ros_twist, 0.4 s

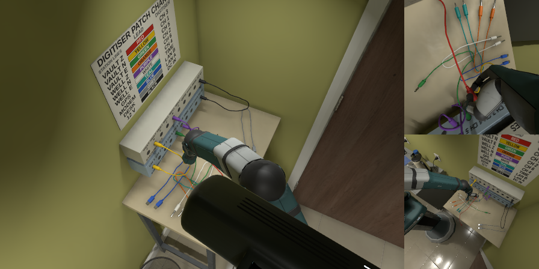R 420 558 1006, 73 42 -55, -62 5 -78, 1, tips 18 34 106, 18 57 108, 6 45 63. Base. Camera -107 192 2004, 49 29 -82, 46 -89 -4

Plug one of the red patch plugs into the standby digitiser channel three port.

twist: {linear: {x: -0.070, y: 0.097, z: -0.058}, angular: {x: -0.01, y: -0.01, z: 0.16}}
gripper: {position: 0.000}
thumb: {thumb_x: 0.000, thumb_y: 0.000, thumb_z: 0.000}
index: {index_x: 0.000, index_y: 0.000, index_z: 0.000}
middle: {middle_x: 0.000, middle_y: 0.000, middle_z: 0.000}
cmd_vel: {linear: {x: 0.000, y: 0.000}, angular: {z: 0.000}}
